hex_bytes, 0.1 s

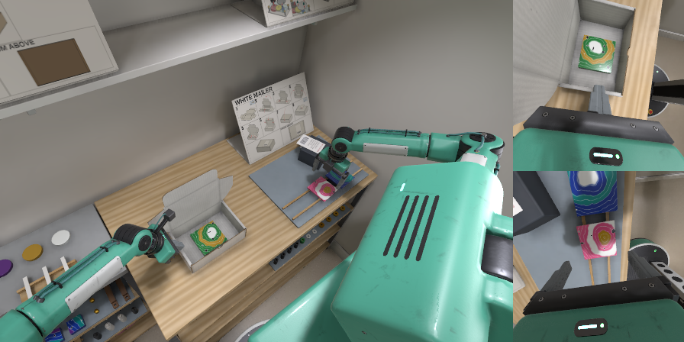R 349 862 695, -1 100 0, 70 1 -71, 110. L -183 865 383, 39 86 32, 64 0 -77, 0. Base. Camera 1799, 6 77 63, 100 -8 0

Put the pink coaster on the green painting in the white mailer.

81180A7FD800800800000800800800800800800FFA800800800
